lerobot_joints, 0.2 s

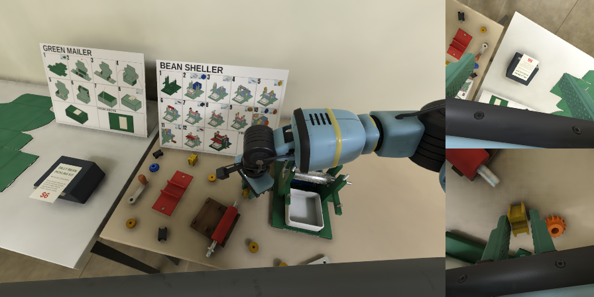R joints 107 28 -106 107 -101 74 -35, 430 -95 828, -1 0 -100, 90 44 -1, 26. L joints 41 124 14 118 135 -101 31, 290 391 1231, 0 0 -100, 0 100 0, 110. Torso joints 437. Base. Head -3 50. Camera 174 -4 1343, 64 -3 -77, -5 -100 0
{"right_j1.pos": 106.5, "right_j2.pos": 27.8, "right_j3.pos": -105.8, "right_j4.pos": 106.9, "right_j5.pos": -101.2, "right_j6.pos": 73.7, "right_j7.pos": -34.6, "right_grip.pos": 24, "left_j1.pos": 41.2, "left_j2.pos": 123.5, "left_j3.pos": 13.7, "left_j4.pos": 117.8, "left_j5.pos": 134.7, "left_j6.pos": -100.7, "left_j7.pos": 30.9, "left_grip.pos": 100, "t1.pos": 436.8, "forward.pos": 0.0, "left.pos": 0.0, "turn_left.pos": 0.0, "pan.pos": -2.8, "tilt.pos": 50.4}

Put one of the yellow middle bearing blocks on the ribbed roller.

{"right_j1.pos": 106.5, "right_j2.pos": 27.8, "right_j3.pos": -105.8, "right_j4.pos": 107.0, "right_j5.pos": -101.1, "right_j6.pos": 73.7, "right_j7.pos": -34.5, "right_grip.pos": 1, "left_j1.pos": 41.2, "left_j2.pos": 123.5, "left_j3.pos": 13.7, "left_j4.pos": 117.8, "left_j5.pos": 134.7, "left_j6.pos": -100.7, "left_j7.pos": 30.9, "left_grip.pos": 100, "t1.pos": 436.8, "forward.pos": 0.0, "left.pos": -0.1, "turn_left.pos": 0.0, "pan.pos": -2.8, "tilt.pos": 50.4}
